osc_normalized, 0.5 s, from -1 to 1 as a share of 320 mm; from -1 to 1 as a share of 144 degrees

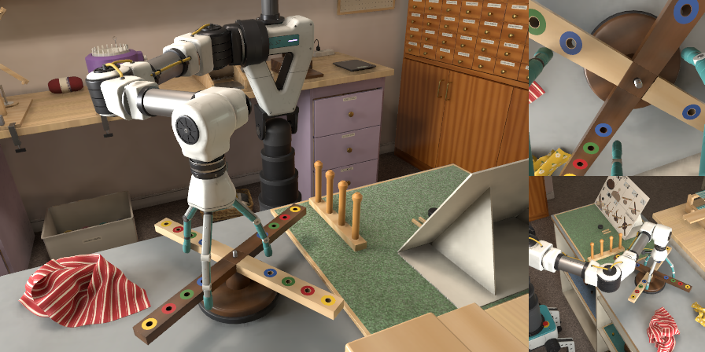R 640 -369 81, -1 0 -100, 84 53 -1, 175, tips 0 -96 200, 84 48 199, -83 49 200. Base. Camera 1261 -475 588, -85 28 -46, 34 94 -6

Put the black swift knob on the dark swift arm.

[-0.011, 0.169, 0.177, -0.019, -0.092, 0.022, -0.61, 0.000, 0.065, 0.000, -0.061, -0.036, -0.001, 0.057, -0.036, 0.001, 0.000, 0.000, 0.000]
